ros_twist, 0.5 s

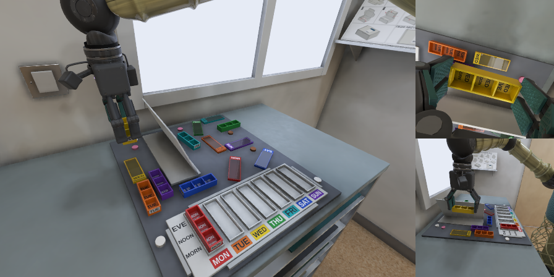R 851 32 167, -1 -5 -100, 94 -34 1, 95. Base. Camera 447 229 398, 52 -67 -53, -77 -64 4

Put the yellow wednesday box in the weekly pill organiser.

twist: {linear: {x: -0.235, y: -0.015, z: 0.022}, angular: {x: -0.01, y: 0.00, z: 0.02}}
gripper: {position: 0.086}
cmd_vel: {linear: {x: 0.000, y: 0.000}, angular: {z: 0.000}}
